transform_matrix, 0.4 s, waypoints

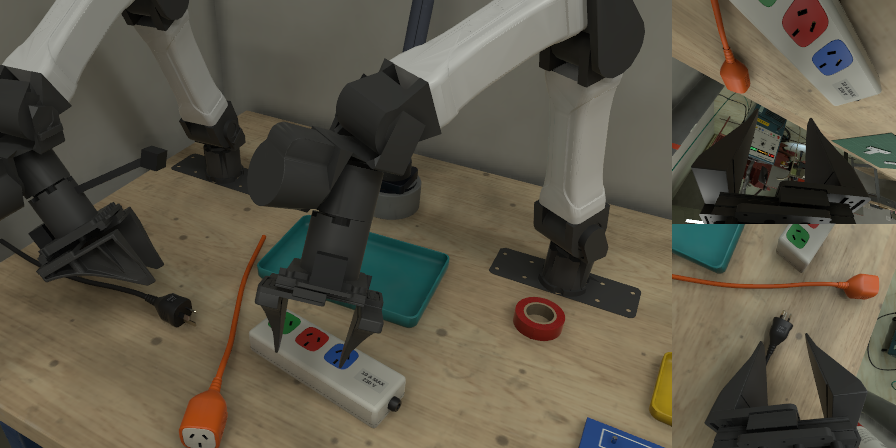R 393 -148 79, -3 55 -84, 78 53 32, 54. L 425 105 96, 52 3 -85, -35 92 -18, 64. Camera 803 344 566, -72 -40 -57, -49 87 0
right matrix: -0.621 0.783 -0.033 0.393 0.646 0.535 0.545 -0.148 0.444 0.317 -0.838 0.079; gripper: 0.054
left matrix: -0.776 -0.351 0.523 0.425 -0.392 0.919 0.035 0.105 -0.493 -0.178 -0.851 0.096; gripper: 0.064

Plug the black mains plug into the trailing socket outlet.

right matrix: -0.126 0.992 -0.023 0.394 0.818 0.117 0.563 -0.150 0.561 0.052 -0.826 0.071; gripper: 0.053
left matrix: -0.719 -0.423 0.552 0.476 -0.377 0.904 0.201 0.020 -0.584 -0.064 -0.809 0.082
